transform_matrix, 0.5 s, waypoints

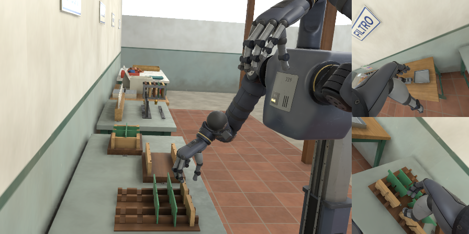R 382 -104 964, 1 1 -100, 99 14 1, 37, tips 15 21 124, 24 73 125, 6 73 125, -10 40 66, -21 39 60. L 396 359 1392, 0 0 -100, -95 -31 0, 96, tips 15 12 123, 21 -106 124, 4 -106 125, -13 -107 122, -28 -104 102. Camera 773 1024 1436, -28 -94 -21, -96 27 6
right matrix: -0.144 0.990 0.005 0.382 0.990 0.144 0.011 -0.104 0.011 0.007 -1.000 0.964; gripper: 0.037; thumb: 0.015 0.021 0.124; index: 0.024 0.073 0.125; middle: 0.006 0.073 0.125; ring: -0.010 0.040 0.066; little: -0.021 0.039 0.060
left matrix: 0.306 -0.952 0.000 0.396 -0.952 -0.306 -0.001 0.359 0.001 0.001 -1.000 1.392; gripper: 0.096; thumb: 0.015 0.012 0.123; index: 0.021 -0.106 0.124; middle: 0.004 -0.106 0.125; ring: -0.013 -0.107 0.122; little: -0.028 -0.104 0.102

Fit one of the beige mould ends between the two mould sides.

right matrix: 0.169 0.986 0.001 0.389 0.986 -0.169 -0.005 -0.061 -0.005 0.002 -1.000 0.928; middle: 0.006 0.072 0.125; ring: -0.010 0.040 0.065
left matrix: 0.306 -0.952 0.000 0.396 -0.952 -0.306 -0.003 0.359 0.003 0.001 -1.000 1.392
